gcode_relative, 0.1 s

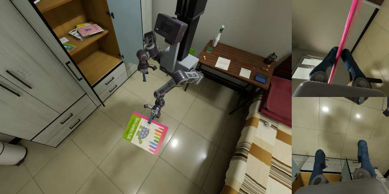R 362 -50 1170, 3 16 -99, 84 54 11, 72. L 573 188 1029, 96 28 -4, -3 -1 -100, 5. Base. Camera 793 409 1872, -36 -40 -85, -70 72 -4

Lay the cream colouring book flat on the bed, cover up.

T2 G91 G1 X0.0 Y0.0 Z0.0 A0.0 B0.0 C0.0 S0.0
M100 (base) 0.8 2.6 3.5
